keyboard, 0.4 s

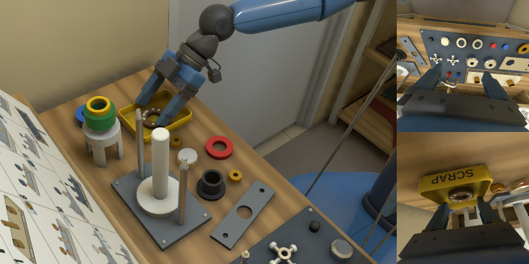R -53 666 672, -56 70 -44, 62 0 -78, 66. L 337 519 306, -23 96 -15, 54 0 -84, 94. Base. Camera 703, 5 73 68, 100 -6 0

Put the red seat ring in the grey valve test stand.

R> d36 r57 s6 z8
